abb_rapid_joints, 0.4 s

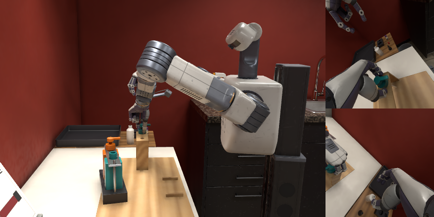R joints 101 66 -72 111 -91 81 -154, 518 -265 1089, 0 0 -100, 93 37 0, 52, tips 15 13 125, 24 80 126, 7 80 125, -10 40 66, -22 39 59. L joints 121 17 -118 107 98 -32 26, 474 -77 956, 0 1 -100, -45 89 1, 38, tips 15 -19 124, 24 -73 125, 6 -72 125, -10 -40 66, -22 -39 59. Torso joints 610. Base. Camera 233 1191 1317, 12 -97 -20, -99 -12 2
T_ROB_R: MoveAbsJ [101.4,65.5,-72.3,111.1,-91.1,80.8,-154.0], vmax, fine, tool0;
T_ROB_R: g_MoveTo 51.8;
T_ROB_R: Set_thumb [14.7,13.4,124.6];
T_ROB_R: Set_index [23.7,80.1,125.8];
T_ROB_R: Set_middle [6.5,80.4,125.4];
T_ROB_R: Set_ring [-10.1,40.1,65.9];
T_ROB_R: Set_little [-21.7,38.8,59.4];
T_ROB_L: MoveAbsJ [120.6,17.2,-117.5,107.3,98.0,-31.9,26.1], vmax, fine, tool0;
T_ROB_L: g_MoveTo 38.5;
T_ROB_L: Set_thumb [14.9,-19.1,124.5];
T_ROB_L: Set_index [23.6,-72.8,125.5];
T_ROB_L: Set_middle [6.0,-72.3,125.0];
T_ROB_L: Set_ring [-9.7,-39.9,65.9];
T_ROB_L: Set_little [-21.6,-39.4,59.3];
Set_torso [610.0];
Set_base [0.0,0.0,0.0];

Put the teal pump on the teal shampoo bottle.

T_ROB_R: g_MoveTo 51.7;
T_ROB_R: Set_thumb [14.6,13.6,124.6];
T_ROB_R: Set_index [24.3,80.3,125.8];
T_ROB_R: Set_middle [6.5,80.5,125.4];
T_ROB_R: Set_ring [-10.2,40.0,65.8];
T_ROB_R: Set_little [-21.4,38.8,59.4];
T_ROB_L: MoveAbsJ [120.5,17.1,-118.0,107.5,97.0,-31.4,26.9], vmax, fine, tool0;
T_ROB_L: g_MoveTo 26.1;
T_ROB_L: Set_thumb [15.0,-25.8,124.5];
T_ROB_L: Set_index [23.6,-64.4,125.5];
T_ROB_L: Set_middle [6.0,-66.1,125.0];
T_ROB_L: Set_ring [-9.7,-39.9,66.0];
T_ROB_L: Set_little [-21.5,-39.4,59.3];
Set_base [0.0,0.1,0.0];
